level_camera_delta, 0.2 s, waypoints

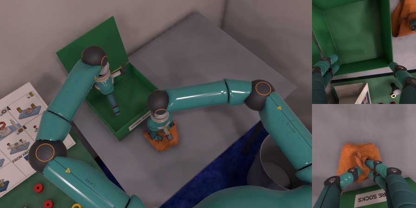R -41 986 434, -2 100 1, -88 -1 -47, 0, tips 0 -9 144, 12 9 146, -12 8 145. L -219 890 532, 0 100 0, 45 0 -89, 110, tips 0 64 146, 12 -63 147, -12 -63 147. Base. Camera 1042, -5 87 49, 100 6 0

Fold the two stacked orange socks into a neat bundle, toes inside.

R501505501500500500530t500483501i500516500m500517501 L500500500500500500499t500500500i500501500m500499501
